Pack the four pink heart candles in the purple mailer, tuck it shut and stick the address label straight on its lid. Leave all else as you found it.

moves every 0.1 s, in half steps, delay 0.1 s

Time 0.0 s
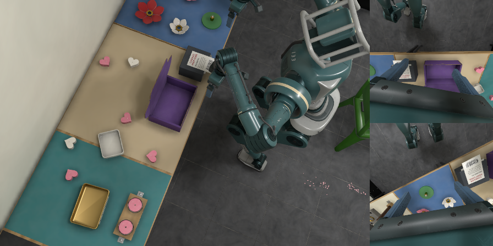C570 R582848496499600500443499418110e643808537 L558849415500600501444500417110e587807347

hold
R500494500 L500494500
R500480500e500482500 L500480500e500482500
R500464500e500464500 L500464500e500464500
R500454500e500456500 L500454500e500454500
R500454500e500456500 L500454500e500456502
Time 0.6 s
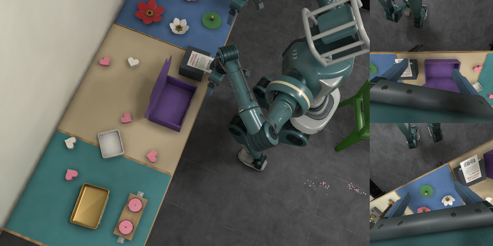C570 R582841496499600500443499418110e643801537 L558842415500600501444500417110e588800347

R500460500e500458500 L500460500e500458500
R500474500e500466502 L500474500e500468498
R500490500 L500490500e498484498
hold
hold
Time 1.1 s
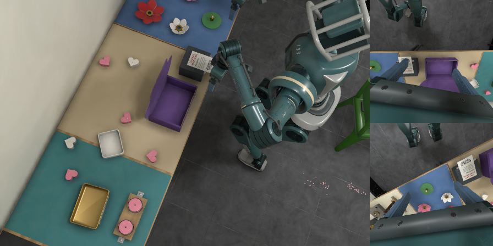C570 R582835496500600500443499418110e643794537 L558836415500600500444500417110e587794347

hold
hold
B500501501
B502503508
B506508519
B510514531
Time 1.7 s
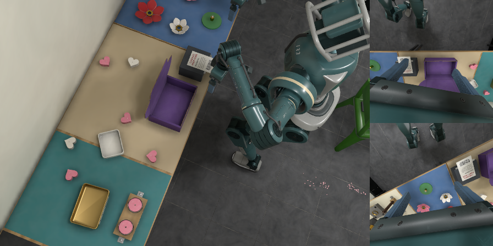C570 R579835493499600499445499417110e638794536 L557836412500600500446500416110e588794344

B513520542
B516524551
B518528560
B519531567
L500500498 B521534572
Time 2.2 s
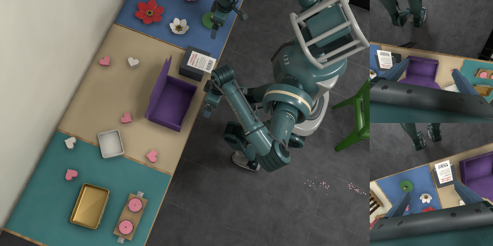C570 R554835467500600499463499407110e605794521 L550836382500600500464500407110e594794323

B522535575
B522536577
B521535576
B521534574
B520533570
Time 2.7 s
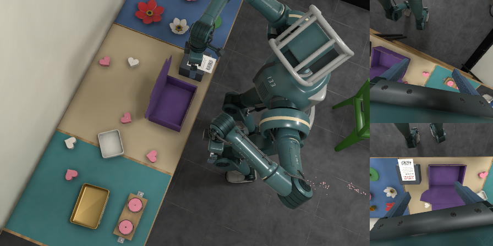C570 R531835422500600499491499400110e564794488 L551836340500600501492501400110e611794295

B519530564
B516526556
B514521547
B511517537
B508512526
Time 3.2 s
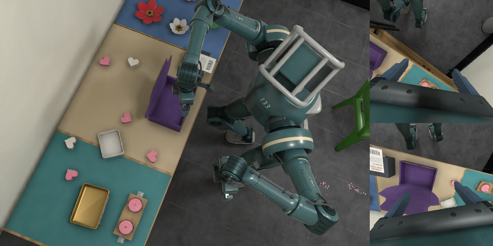C570 R523835388500600500511500401110e542794459 L559836311500600501513501401110e627794280

B504506514
hold
hold
hold
hold
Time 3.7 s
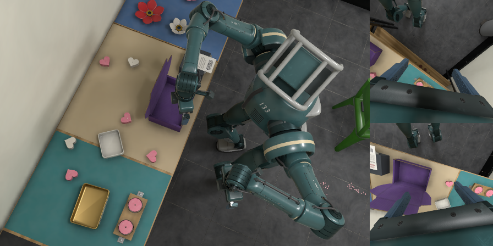C570 R523835384500600499513499401110e540794456 L561836308500600500515500401110e629794278

hold
hold
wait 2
L497500497498500502500
L492500492495502505500
L487500488493502506500
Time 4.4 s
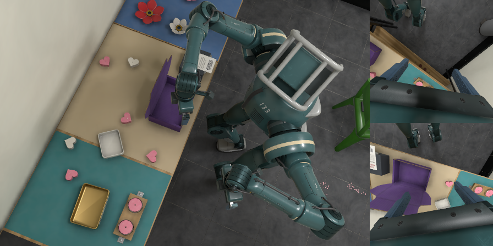C570 R523835384500600499514499401110e540794455 L560836307498600499514499401110e629794278

L484500485490504508500
L479500480486504511500
L476498475484506512500
L473496471483506514500
L468492468479508517500
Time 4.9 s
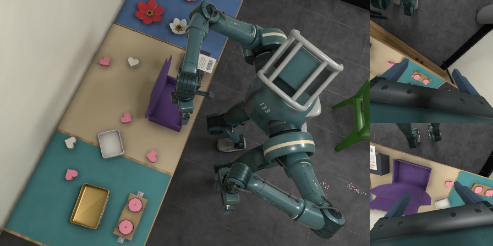C570 R523835384500600499514499401110e540794455 L554835301488598486511487401110e629793279

L466488465475510518500
L463482461471512519500e504488509
L460478460469512519500
L456470458466514522500
L454464459462516523500
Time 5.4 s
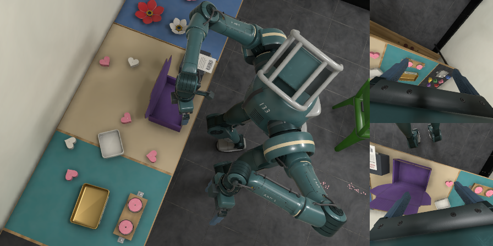C570 R523835384500600499514499401110e540794455 L543830290468587463504462408110e629791280

L454456459460518521500
L455446461455520520500
L455438463451522521500
L456430469449522521500
L459422472447520520500
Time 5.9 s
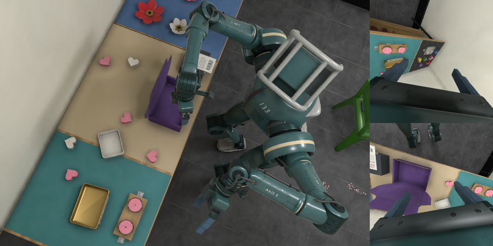C570 R523835384500600499514499401110e540794455 L531815280444557440499427432110e630789282

L462414476442520517500
L467408481440518517500
L474402485440514517500
L481398488438510516500e502496502
L490394490436506516500e502500500
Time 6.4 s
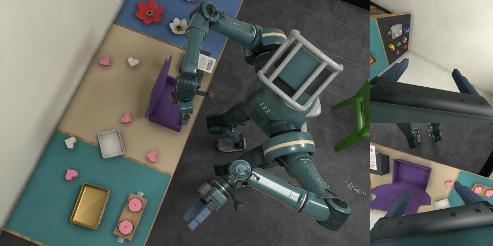C570 R523835384500600499514499401110e540794455 L523789275429509430505402482110e631786284

L496392493436500518500e502500500
L505390495438496518500e502500502
L514392499438492518500e504502499
L523394503437490520500e504502499
L529398510437486520500e504502499
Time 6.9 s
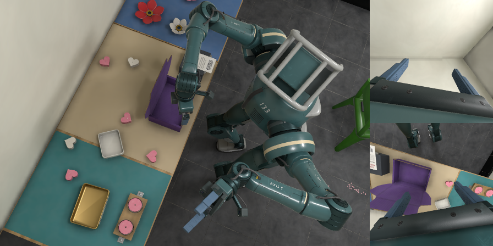C570 R523835384500600499514499401110e540794455 L525760274434458438519411541110e632786284

L532402517439484520500e502504498
L537408527439482520500e502504498
L539418537437480520500e502502498
L540430544437480520500e502502498
L538442551438480518500e503504497
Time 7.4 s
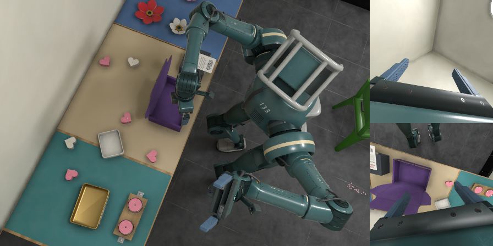C570 R523835384500600499514499401110e540794455 L534736282454418466520453586110e633787284

L537452557438478518500e504504499
L534464562438478518500e502502500
L529478567440478515500e504502499
L525490568440478515500e503502497
L523500567440478515500e502504498
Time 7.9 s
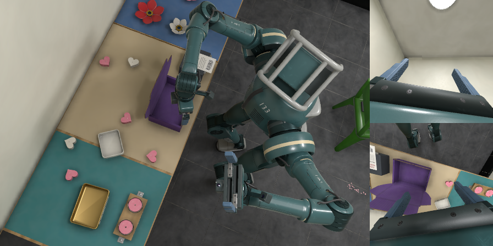C570 R523835384500600499514499401110e540794455 L543728299469405511502511599110e634788283

L518512564442478515500e503504497
L511522561444478514500e502502500
L507530558446478514500e502502500
L501540553445478512500e502502500
L500546545447480512500e504502499
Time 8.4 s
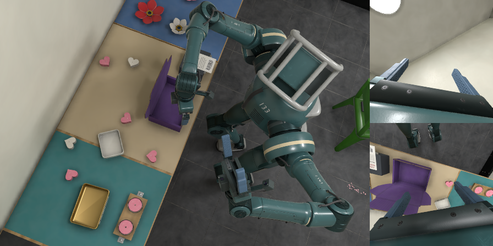C570 R523835384500600499514499401110e540794455 L545734315474419553479558578110e635788283

L496550540449482511500e502502498
L493554532451482509500e502502500
L489556527453482508500e502500500
L490558521455484508500e502500500
L488558513459486507500e502500500
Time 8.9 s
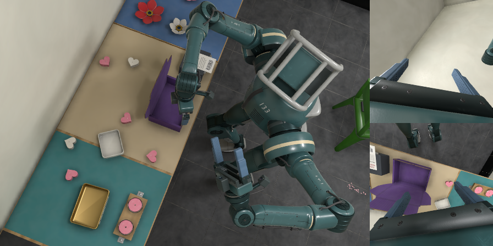C570 R523835384500600499514499401110e540794455 L543749323468448579462584540110e635789283

L488558509460488507500e500500500
L487554505462488506500e500500500
L485552499464488506500e502502500
L489550494468488505500e502502500
L489546494470490503500e502500502
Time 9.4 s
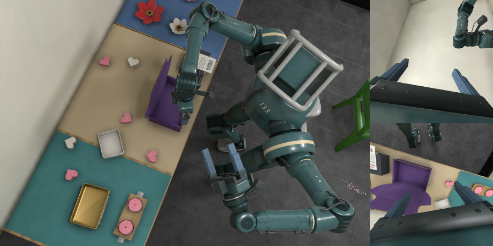C570 R523835384500600499514499401110e540794455 L540764324461475588455589505110e636789283

L490540494474492502500e500498500
L490536492478494503500
L492532490480494502500e500500500
L494528491482494502500e502502500
L496522493486496501500e502502500
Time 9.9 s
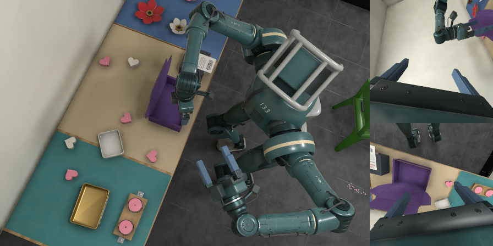C570 R523835384500600499514499401110e540794455 L538774321455493589454587483110e636789282

L496518493490496500500
L497512495492498500500
L498506498
hold
hold
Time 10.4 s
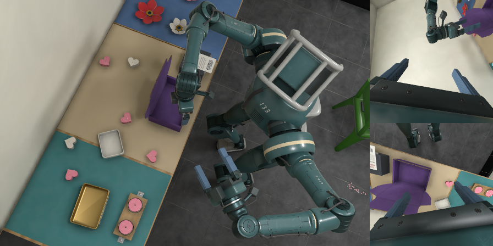C570 R523835384500600499514499401110e540794455 L537777320454499589454586477110e636789283

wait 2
L499500494500498502500
L497500484503492505500
L494500471508488508500
L491502459511484512500
L487506450513480513500
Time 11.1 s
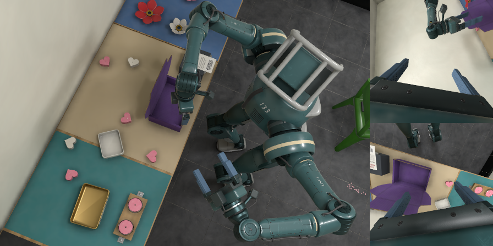C570 R523835384500600499514499401110e540794455 L536777314447492584450584477110e639793280

L483510442516474515500
L480518435518472515500
L474528430519470512500
L468538429521466510500
L461550435520466508500
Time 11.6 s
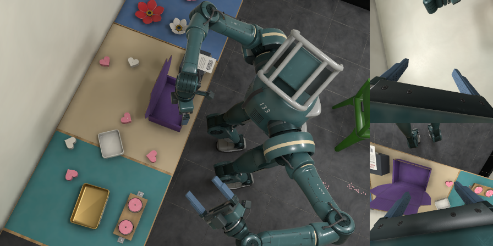C570 R523835384500600499514499401110e540794455 L530784296428471564447581476110e643808274

L454564447517468504500e496572474
L445578463516470497500e486578474
L438590487512474491500e474576477
L432598515507478486500e463570479
L428604544502484479500e449564481
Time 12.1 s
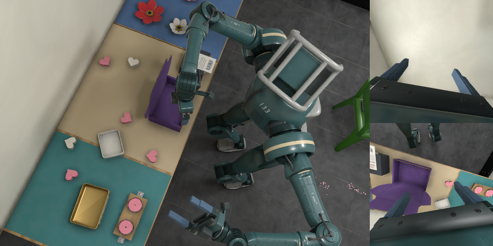C570 R523835384500600499514499401110e540794455 L514806290414468539456586474110e637828267

L428606575494492475500e438556487
L437606604484500473500e428548491
L450608626475508471500e423538496
L466604643467514470500e420518499
L484598651459518472500e419504503
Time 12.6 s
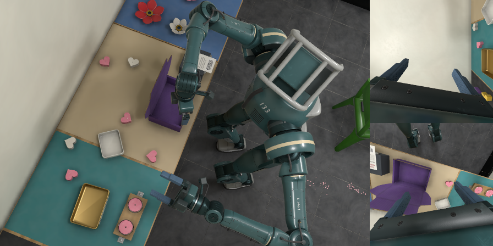C570 R523835384500600499513499401110e540794455 L499834319410497543477589460110e618839265

L504606661449526472500e416494508
L521598645445530475500e417484514
L537594621444530477500e426474516
Re500496500 L548590600441530482500e433466521
L554584576442530486500e443458521
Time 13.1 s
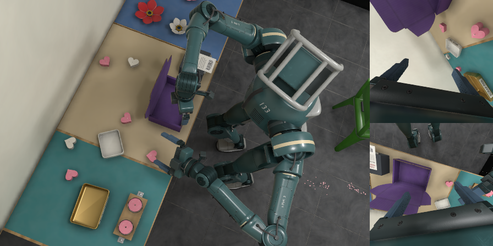C570 R523835384500600499513499401110e540794455 L506860355428542555479562425110e596834269

L555576554442530486500e449458521
L554568533446528487500e456460524
L551560518451524490500e464460522
L542548503458520493500e472464521
L534538497464518494500e479468517
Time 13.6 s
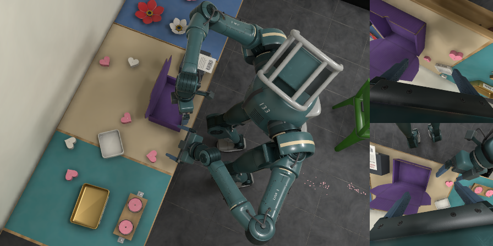C570 R523835384500600499514499401110e540794455 L520878363446573542462524411110e585824275

L527530492470514494500e485474514
L519520494479510496500e488482511
L511510495489504498500e493490508
L503504497496502499500
L500500500
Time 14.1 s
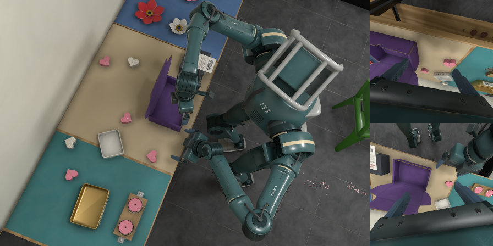C570 R523835384500600499514499401110e540794455 L524882362451581533455509411110e583820278

hold
hold
hold
R474500514500502502496 L483506496497498495487
R447500530501506506490 L463512490492496490462
R426502545502510508500 L446516485486494485500
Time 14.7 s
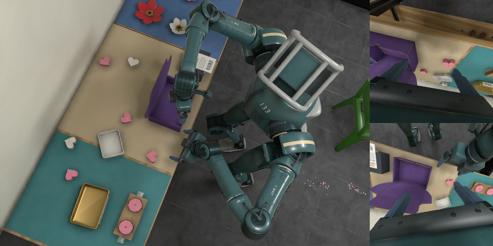C570 R517835387498600500511500401100e539795457 L520884361454584530457509410101e580819280

R415504553502510508494 L435520482484494481464
R412508558500510510500 L430522480482494481500
R415514560500510510494 L432520480482494481500
R420520565502512510500 L443516484486494485500
R424526566503512512493 L459512489489496488500
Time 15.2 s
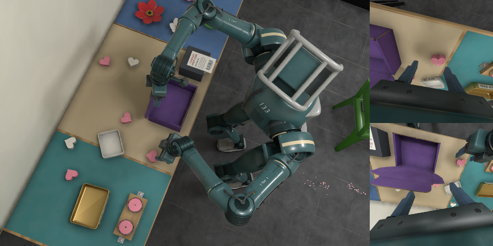C570 R494838403490599501501501400088e537799465 L503889356469594514463502407065e566817291

R429530567503510512500 L478506493
R431534568502510510494e499516533
R433540570500512510500
R438542571501512512494
R442548572503512512500
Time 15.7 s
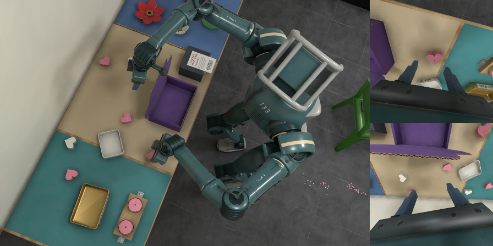C570 R476848422480598504490502401069e536805474 L500890355471595512463500407065e564818294

R446552571503512512496
R450556570502512510500
R452556572502510510500
R454560571501510512500
R458564569501512512500
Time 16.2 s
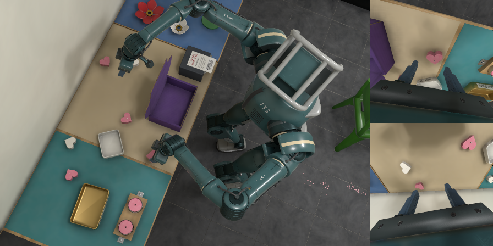C570 R462864442471595508479502402065e536814484 L500890355471595512463500407065e564818294

R461566566503512512500
R463570565503512512500
R467572565501514512500e503530522
R469572562501514512500e501528516
R474562551502510510500 Le499492504
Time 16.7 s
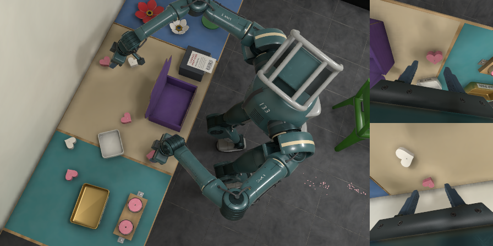C570 R452883460462591514467501406065e536823489 L500890355471595512463500407065e564818294

R480552539502508508500
R491528523
R498508509500502502500
hold
hold
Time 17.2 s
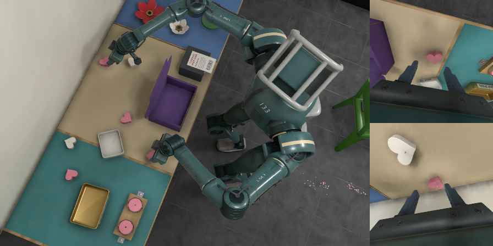C570 R449890465459590516463500407065e536826490 L500890355471595512463500407065e564816294

R481516498 L497522495
R463532500 L494544491
R459542501 L490554492
R466540503500500500497 L489548498500500500497
R475540506 L490542502
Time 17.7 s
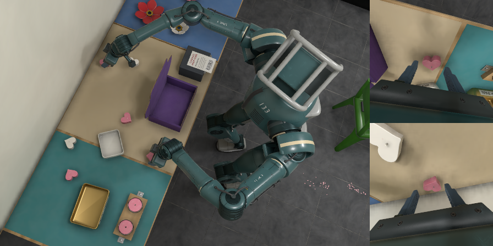C570 R441898466460590516463500407062e532833482 L498900353471595512463500407063e562822295

R479536507500500502497 L490536502500498500497
R488522503 L495522503
R498506500498500500497 L498508500500500500497
L500500500
R500500500500500500497 L500498500500500500497
